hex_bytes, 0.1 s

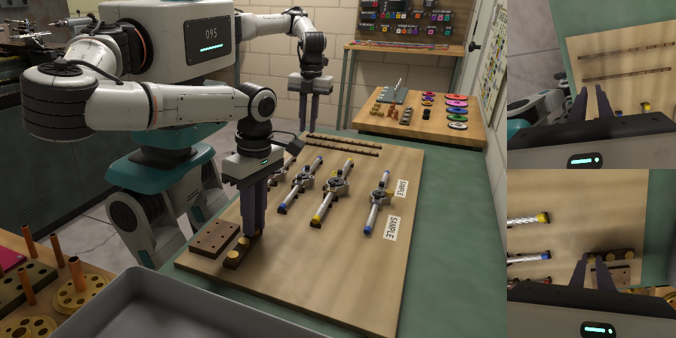R 0 439 622, 0 100 0, -65 0 -76, 20. L 171 405 1107, 0 100 0, 90 0 -43, 21. Base. Camera 483, 0 45 90, 100 0 0

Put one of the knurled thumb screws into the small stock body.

80080079A800800800E7F800800800800800800D64800800800
